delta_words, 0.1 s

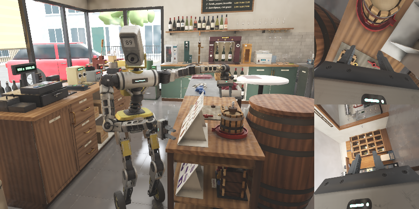R 81 502 1116, 59 0 -80, 1 100 0, 35. L 514 417 1621, 3 97 -24, -100 0 -10, 65. Base. Camera 645, -1 28 96, 100 2 0

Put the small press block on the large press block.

R right 0 L left 1 down 9 away 50 ccw 14 B500500500
